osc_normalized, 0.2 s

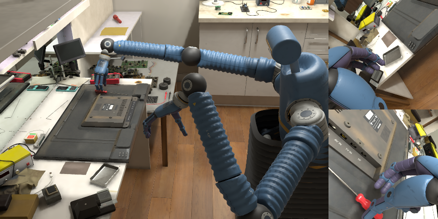R 1091 -235 80, 14 -2 -99, 17 98 0, 45, tips 15 10 144, 24 70 142, 6 70 142, -9 32 71. L 650 407 223, 0 0 -100, -100 0 0, 116, tips 15 27 139, 23 -111 142, 6 -111 142, -10 -112 137. Camera 533 1428 952, 10 -85 -52, -99 -10 -3

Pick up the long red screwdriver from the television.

[-0.004, -0.002, 0.002, 0.000, 0.000, 0.000, 0.24, 0.000, 0.000, 0.000, 0.000, 0.000, 0.000, 0.000, 0.000, 0.000, 0.000, 0.000, 0.000, 0.000, 0.000, 0.000, 0.000, 0.000, 0.000, -1.00, 0.000, 0.000, 0.000, 0.000, 0.000, 0.000, 0.000, 0.000, 0.000, 0.000, 0.000, 0.000]
